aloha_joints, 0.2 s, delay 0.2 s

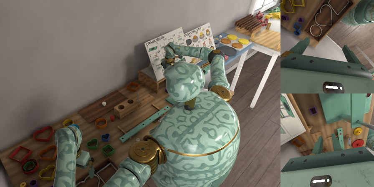R joints 112 59 -114 81 -110 99 81, 511 -428 1048, -1 0 -100, -100 4 1, 29. L joints 91 103 -69 137 -122 127 -70, 256 415 1118, -1 1 -100, -86 -50 0, 110. Torso joints 371. Base. Camera -269 556 1943, 56 -52 -65, -68 -74 0
[1.591, 1.803, -1.199, 2.387, -2.126, 2.211, -1.220, 1.00, 1.953, 1.031, -1.985, 1.412, -1.926, 1.729, 1.421, 0.27, 0.371, 0.000, 0.000, 0.000]

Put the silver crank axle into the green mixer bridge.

[1.591, 1.804, -1.200, 2.386, -2.125, 2.210, -1.220, 1.00, 1.816, 0.809, -1.912, 1.305, -1.895, 1.640, 1.603, 0.27, 0.371, 0.000, 0.000, 0.000]
